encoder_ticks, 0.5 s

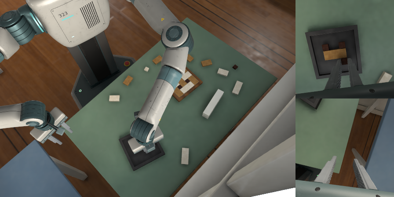R joints 101 63 -102 129 -88 85 -133, 464 -318 109, 0 0 -100, 32 -95 0, 51. L joints 93 3 -108 66 99 -75 56, 689 -43 33, 0 0 -100, 9 100 0, 18. Torso joints 610. Base. Camera 951 -110 1096, -40 16 -90, 54 84 -8
3194,2767,884,3519,1042,3013,536,51,3103,2081,823,2800,3179,1196,2687,18,610,0,0,2048

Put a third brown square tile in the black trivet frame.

3194,2767,884,3519,1041,3012,536,51,3100,2079,811,2796,3184,1207,2685,12,611,0,0,2048
